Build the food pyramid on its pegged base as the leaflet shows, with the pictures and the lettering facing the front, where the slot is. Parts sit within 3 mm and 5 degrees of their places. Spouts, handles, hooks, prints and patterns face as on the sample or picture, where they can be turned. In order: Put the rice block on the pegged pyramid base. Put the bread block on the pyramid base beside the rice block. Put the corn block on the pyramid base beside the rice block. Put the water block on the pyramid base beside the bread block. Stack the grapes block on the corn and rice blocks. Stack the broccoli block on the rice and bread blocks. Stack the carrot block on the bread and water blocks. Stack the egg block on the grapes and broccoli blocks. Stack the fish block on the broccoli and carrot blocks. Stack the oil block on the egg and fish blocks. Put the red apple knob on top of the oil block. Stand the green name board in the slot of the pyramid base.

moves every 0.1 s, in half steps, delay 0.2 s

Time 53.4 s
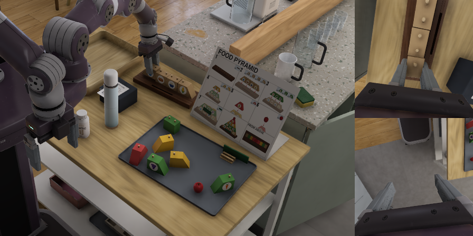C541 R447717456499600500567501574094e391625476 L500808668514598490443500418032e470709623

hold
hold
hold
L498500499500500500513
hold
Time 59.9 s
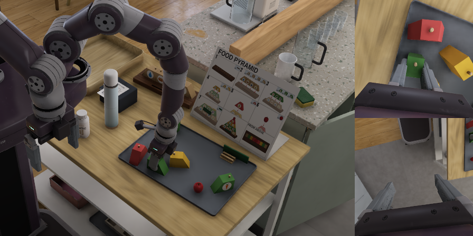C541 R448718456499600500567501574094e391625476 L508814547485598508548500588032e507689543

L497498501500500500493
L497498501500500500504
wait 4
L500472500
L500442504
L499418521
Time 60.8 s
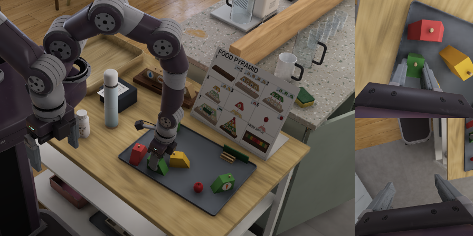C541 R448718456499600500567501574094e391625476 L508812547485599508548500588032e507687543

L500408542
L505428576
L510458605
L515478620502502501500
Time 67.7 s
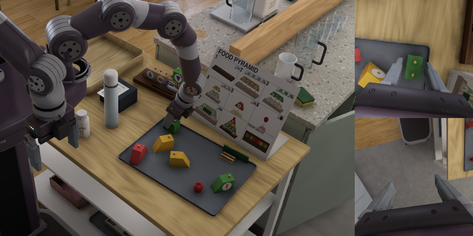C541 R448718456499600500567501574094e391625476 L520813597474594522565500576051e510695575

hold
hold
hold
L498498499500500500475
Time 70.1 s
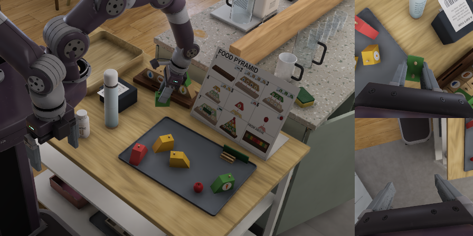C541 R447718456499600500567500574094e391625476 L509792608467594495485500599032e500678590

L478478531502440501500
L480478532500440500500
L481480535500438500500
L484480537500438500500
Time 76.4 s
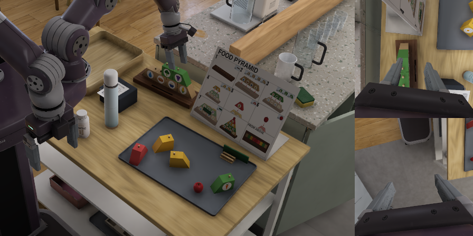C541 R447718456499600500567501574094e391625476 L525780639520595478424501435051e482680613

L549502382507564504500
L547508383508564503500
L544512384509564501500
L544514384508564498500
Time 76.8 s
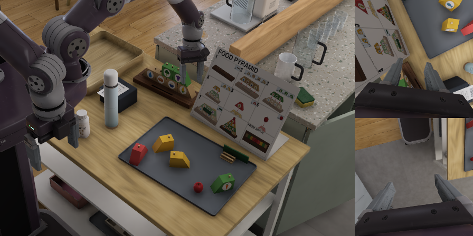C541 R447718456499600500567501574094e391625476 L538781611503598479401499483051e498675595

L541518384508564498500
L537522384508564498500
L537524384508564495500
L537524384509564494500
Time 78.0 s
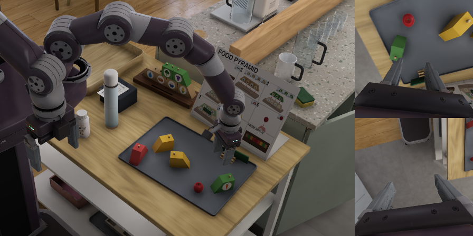C541 R448718456499600500567501574094e391625476 L561798538498600500459499591051e515689545

L506516475
L501504494498500499500
hold
L497498501498500499500
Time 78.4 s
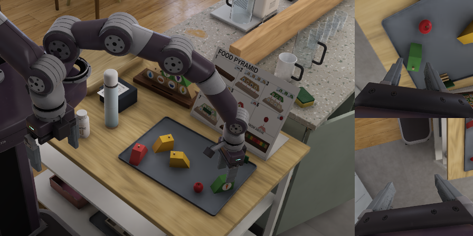C541 R448718456499600500567501574094e391625476 L564803528499600500465499594051e515698537

hold
hold
hold
hold
hold
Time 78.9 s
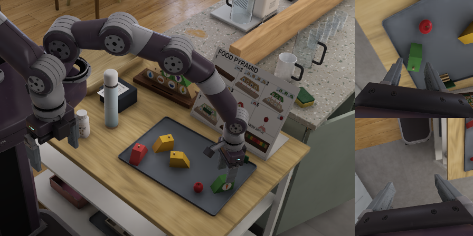C541 R448718456499600500567501574094e391625476 L564804528500600500465500594051e515698537

L496496502
hold
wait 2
L501520503
L502542504501498498500
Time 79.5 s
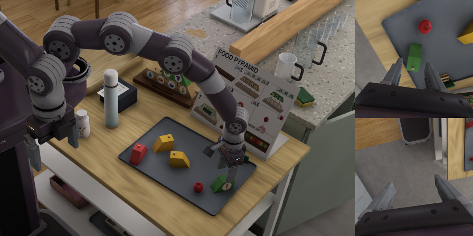C541 R448718456499600500567501574094e391625476 L564803528500600500465500594051e515697537

L501550503
L500544500
L497524501
L497506501
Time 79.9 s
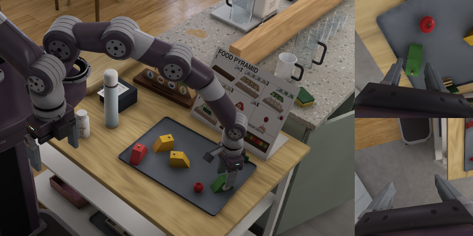C541 R448718456499600500567501574094e391625476 L564811529500600500464500593051e516705537

hold
hold
L498496499500500500475
hold
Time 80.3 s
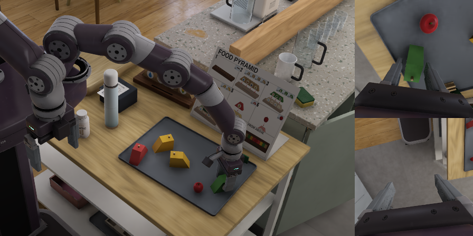C541 R447718456499600500567500574094e391625476 L565815529500600500464500593051e516709538

hold
L497498501
hold
L497498501500500500494
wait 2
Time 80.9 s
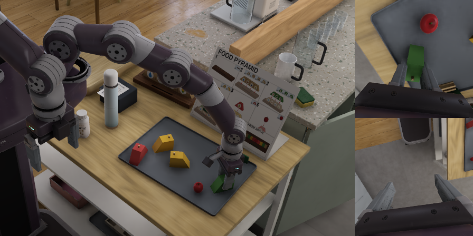C541 R448718456499600500567501574094e391625476 L565814529500600500465500593032e516709538

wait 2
L496472502
L495442508
L490416524
L480404544500502500500
L469408568499506502500
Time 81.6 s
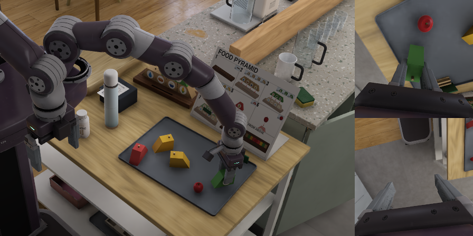C541 R448718456499600500567501574094e391625476 L564804531501600500465500594032e516697539

L461422589501512503500
L456442602502518501500
L452456607502522501500
L451464609502524501500
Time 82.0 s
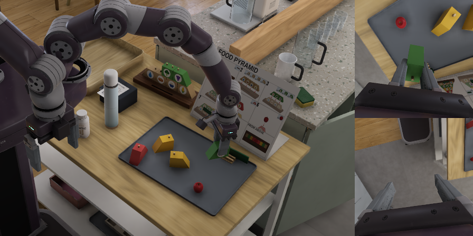C541 R447718456499600500567501574094e391625476 L556788549501600499473501596032e512678550

L450470610502524501500
L451474613502524501500
L451476613502526501500
L449476612502526501500
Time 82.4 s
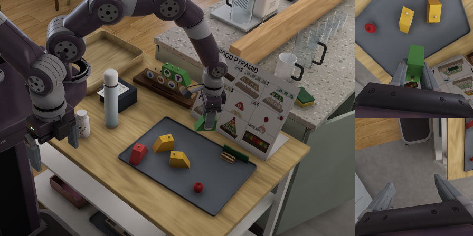C541 R448718456499600500567500574094e391625476 L546782573501600499490501600032e506669565

L449476612502526501500
L448476614502524501500
L451474613500524500500
L449472612500526500500
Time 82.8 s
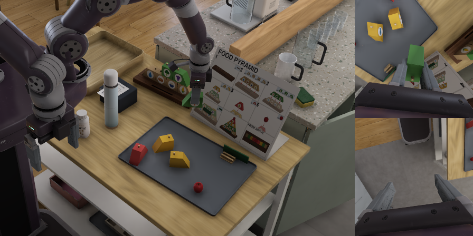C541 R448718456499600500567500574094e391625476 L537779594500600499507501600032e501665576

L449472612503526499500
L448470611503524499500
L448468611502524501500
L448470611502526501500
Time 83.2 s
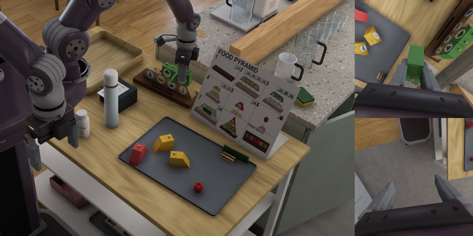C541 R447718456499600500567500574094e391625476 L525773621501600499528501596032e490662593

L448474611502526501500
L448484611502526501500
L446498610502524501500
L449528600503520499500
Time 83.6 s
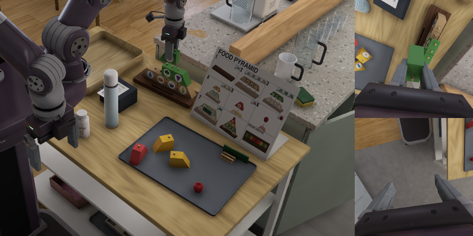C541 R447718456499600500567500574094e391625476 L515768642500600499543501590032e483663602

L456558586503516499500
L469586561503510499500
L481598535
L491586515503502499500
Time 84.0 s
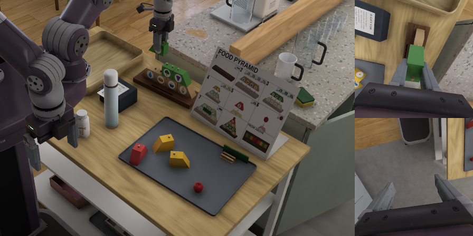C541 R447717456499600500567500574094e391625476 L505777663500600499555501583032e477675614

L495562504
L498530499
hold
L501498498
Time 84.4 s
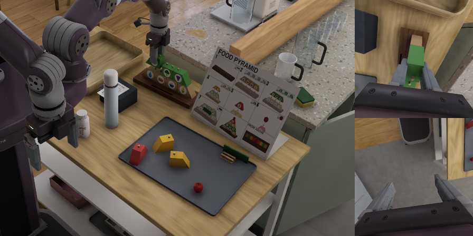C541 R447717456499600500567500574094e391625476 L503794666500600499557501582032e477693619

hold
hold
L507502493
L512506489
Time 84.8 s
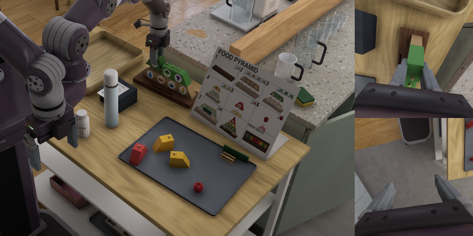C541 R447717456499600500567501574094e391625476 L503794666500600500557500582032e477693619

L509506489
L503506495
L499508497
L497510498
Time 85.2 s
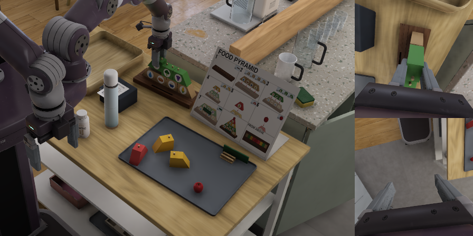C541 R447718456499600500567501574094e391625476 L506796664500600500557500582032e479694618

L498510499
L498508499
L498504499
hold
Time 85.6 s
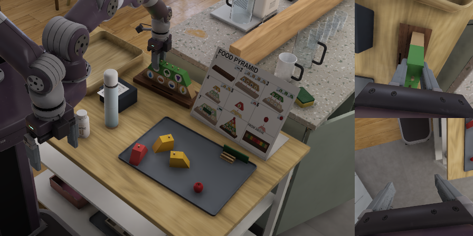C541 R447717456499600500567501574094e391625476 L505798664500600500557500582032e479696619

hold
hold
L498498499500500500500
hold
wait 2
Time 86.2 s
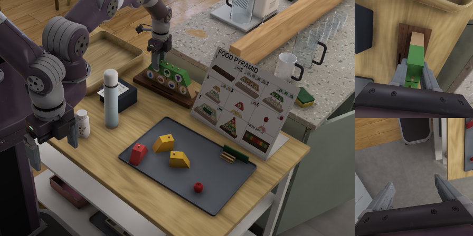C541 R447718456499600500567501574094e391625476 L505798665500600500557500582032e479697619

hold
hold
hold
hold
L499498497500500500513
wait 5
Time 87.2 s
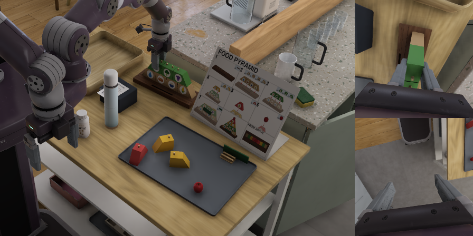C541 R447717456499600500567501574094e391625476 L505798664500600500557500582045e479696619

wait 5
L499498497
hold
hold
L499494497500500500506
L499476497
L500452493
L501426479500498500500
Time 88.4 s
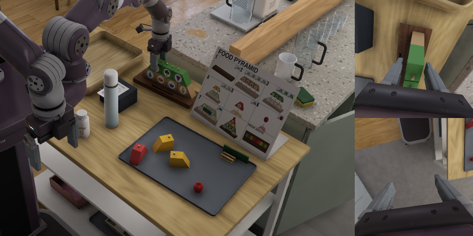C541 R447717456499600500567501574094e391625476 L505796664500600500557500582051e479695618

L502414459500494500500
L501436426501484503500
L503468396501472506500
L506496384503464507500
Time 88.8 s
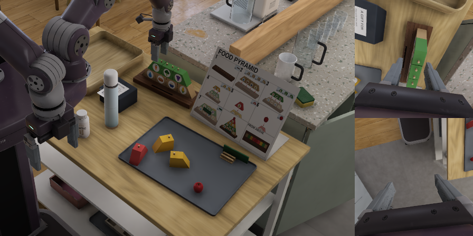C541 R447717456499600500567501574094e391625476 L506782655500600501551499586051e479676613

L507510382502462508500
L508516380500460507500
L508518380500458507500
L508520380499458509500
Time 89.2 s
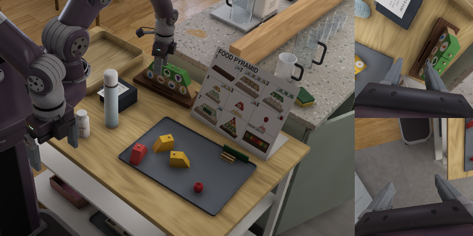C541 R447718456499600500567501574094e391625476 L507782634495600503529499596051e483669604

L510522381497460508500
L510522381499460506500
L509524383499458506500
L509528383497458508500
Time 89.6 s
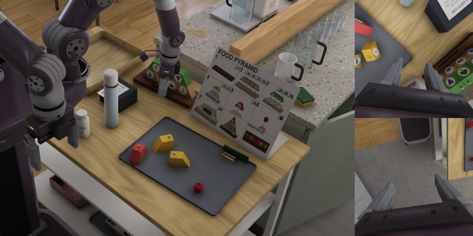C541 R447718456499600500567501574094e391625476 L510787608489599501499499600051e491668591

L512530385496462507500
L513536392497472505500
L510544405498482503500
L506546433
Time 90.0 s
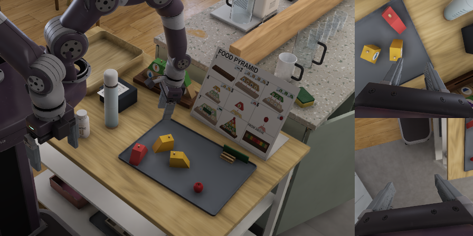C541 R447718456499600500567501574094e391625476 L513794584484599496470499596051e499671578

L502542463
L500526486
hold
L498498499
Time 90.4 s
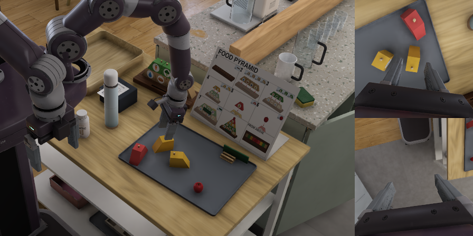C541 R448718456499600500567501574094e391625476 L514803571483598495465499594051e505680569

hold
L498502499
L498520499499498497500
L499540502
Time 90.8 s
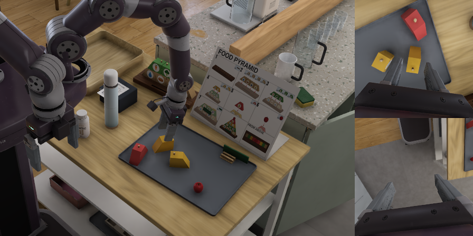C541 R447718456499600500567500574094e391625476 L514804571483598494465500594051e505681569

L499546502
L498542499
L498524499
hold
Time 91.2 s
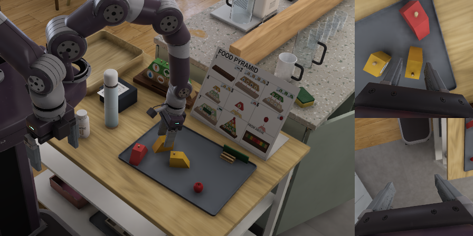C541 R448718456499600500567501574094e391625476 L514813571484599494465500594051e507690570

hold
hold
hold
hold
hold
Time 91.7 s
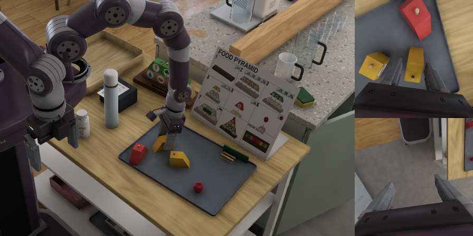C541 R448718456499600500567501574094e391625476 L514814571484599494465500594051e507690570

L497498501
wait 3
L498498499500500500475
hold
hold
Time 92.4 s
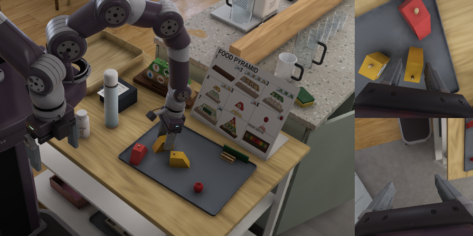C541 R447718456499600500567501574094e391625476 L514814571484599494465500594051e507690570

hold
hold
L497498501500500500494
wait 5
L500474504500498500500
L501448510500494500500
L505428526500480500500
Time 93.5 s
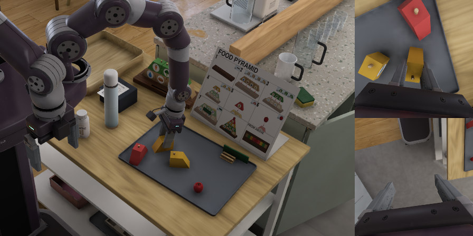C541 R448718456499600500567501574094e391625476 L514814571484599494465500593032e507689571

L506418544500462500500
L507424554500450500500
L507438556499444502500
L508446559499440502500
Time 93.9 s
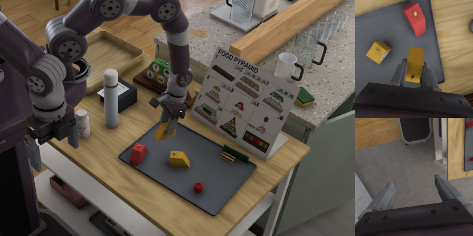C541 R447718456499600500567501574094e391625476 L516798578487599491446501584032e501675577

L509450562502440501500
L507456565502440501500
L506460567500442500500
L506464570500442500500
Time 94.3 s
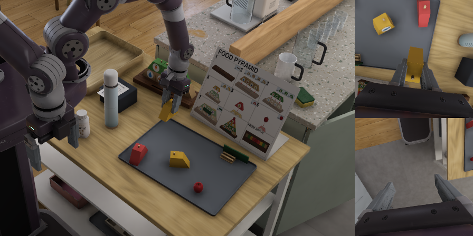C541 R448718456499600500567501574094e391625476 L518787592491599485415500553032e495668586

L507468572500440500500
L506470574502440501500
L506472574502442501500
L506474574500442500500
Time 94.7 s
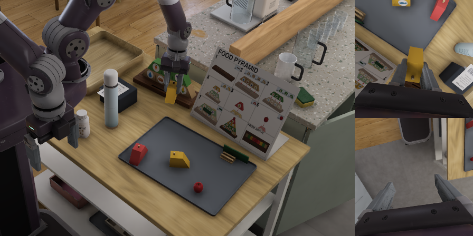C541 R447718456499600500567500574094e391625476 L519780605498598482401501515032e491666592

L506476574500442500500
L506478577503442499500
L505482579503442499500
L504486580500440500500
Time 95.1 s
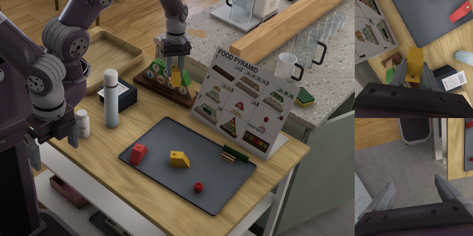C541 R447718456499600500567500574094e391625476 L521774624506598483406500466032e485666601

L504494580500442500500
L506512581503446499500
L505528579503454499500
L502540553501472498500
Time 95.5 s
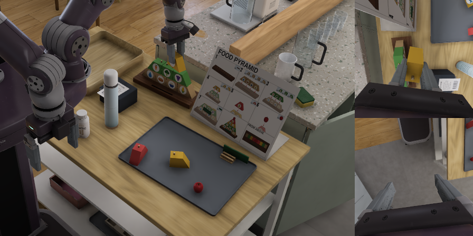C541 R447717456499600500567500574094e391625476 L522773642512598487430499429032e483673609

L500544526501490498500
L500526507503498499500
hold
L500498496
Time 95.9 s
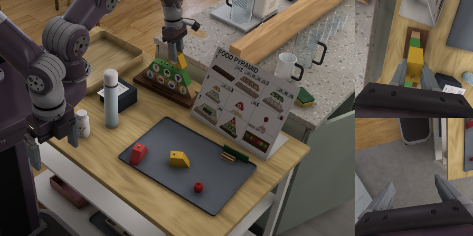C541 R447717456499600500567500574094e391625476 L522780652515598489444499417032e482682613

hold
hold
L498498499
L498500499
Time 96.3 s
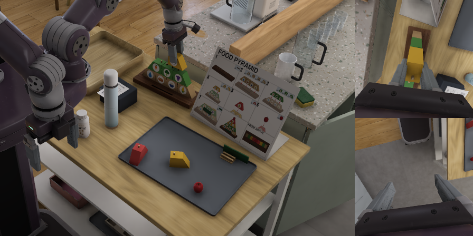C541 R447718456499600500567500574094e391625476 L523781652515598490444500417032e483682613

L498506496
L499510497
L499508497
L498506499
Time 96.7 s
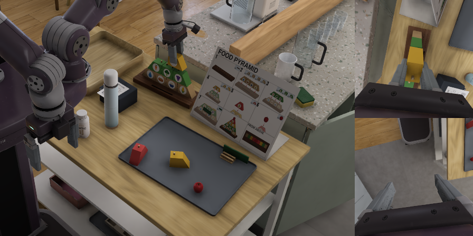C541 R447718456499600500567501574094e391625476 L522783652515598490444500417032e483684614

L498508499
L498510499
L498510499
L498508499
